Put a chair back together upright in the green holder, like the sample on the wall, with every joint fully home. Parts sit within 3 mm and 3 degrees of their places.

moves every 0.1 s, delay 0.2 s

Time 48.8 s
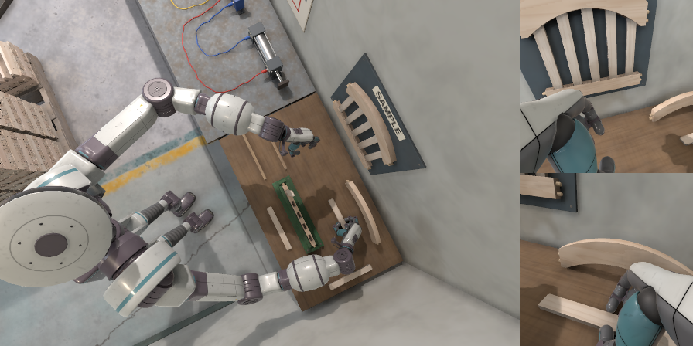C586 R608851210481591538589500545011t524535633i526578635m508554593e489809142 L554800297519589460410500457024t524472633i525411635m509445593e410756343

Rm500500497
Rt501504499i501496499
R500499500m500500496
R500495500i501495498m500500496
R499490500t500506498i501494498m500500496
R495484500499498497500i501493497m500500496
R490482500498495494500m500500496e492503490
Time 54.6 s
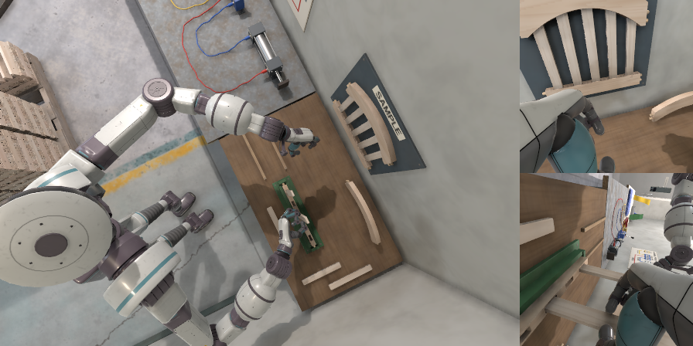C586 R552811220581544539456501590011t525535634i527577636m508556579e450795090 L554800297519589460410500457024t524472633i525411635m509445593e410756343

Rt500505498i500495498
R500502500t500502499i500498499
R500504500t500499500i500501500
R500504500
Rt500498500i500501500
Rt500497500i499505500m500499504
Rt500494500i499508499m500498508
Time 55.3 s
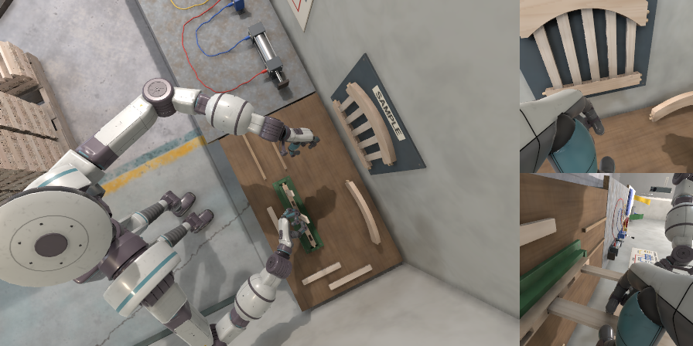C586 R552812220581544539456501590012t524534634i527578636m508556579e450796090 L554800297519589460410500457024t524472633i525411635m509445593e410756343

Rt500492499i499510499m500498509
Rt500491502i499510499m500499509
Rt498490508i498510505m500500506
R499500500t495490514i497509510m500501504
R494499497t497491515i496511515m500501502
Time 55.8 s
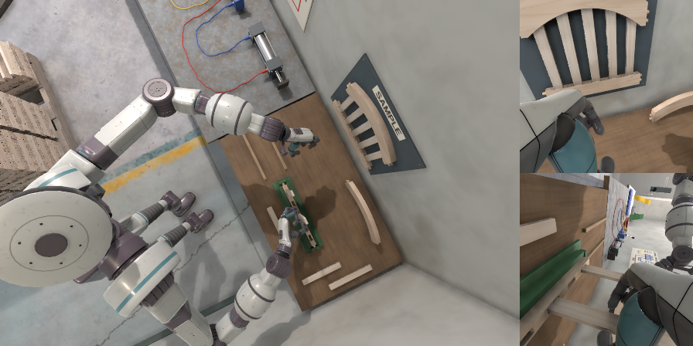C586 R552812220581544539456501590025t524526633i525588635m508554588e450796091 L554800297519589460410500457024t524472633i525411635m509445593e410756343

R488499493t501491511i498506513
R488500488502503502500t502494506m500500501
R491501483504506505500t502498503i500503504
R495503478507510507500t502500501e467513501
R499504474508512509500e464517504
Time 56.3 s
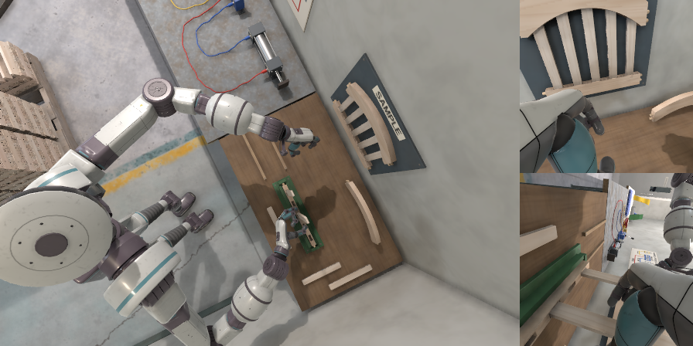C586 R548812218581544539457499590047t523511652i521602653m508555592e445796089 L554800297519589460410500457024t524472633i525411635m509445593e410756343

R503505473509513510500t500499500
R506505473510514510500t497499500
R508506474510515509500
R509507474509515509500
R511507475509514509500
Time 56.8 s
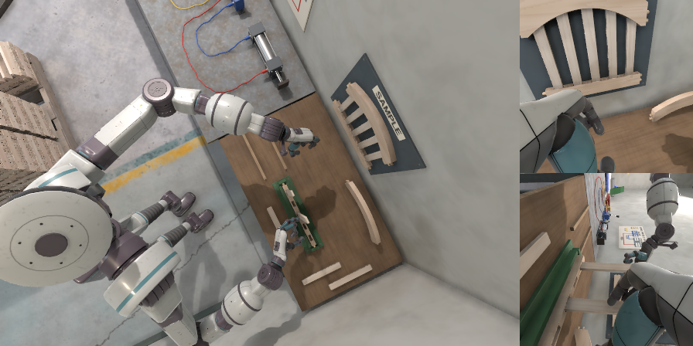C586 R548814204580552529479480596049t523511653i521605654m508554593e428803091 L554800297520589460410500457024t524472633i525411635m509445593e410756343

R513506476510514509500
R514506477510515509500e482524525
R515506477510515509500e484526529
R516507478510515509500
R517507479509515508500
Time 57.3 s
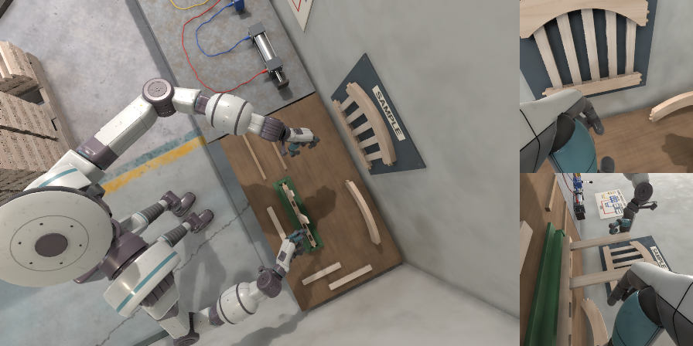C586 R553818191577562519509462592049t521511653i521605654m508554593e417813099 L554800297519589460410500457024t524472633i525411635m509445593e410756343

R518506480509515508500
R519505481510515508500
R520505482510516508500e502526542
R521506483509516508500e505526545
R521505484509516507500e508523545
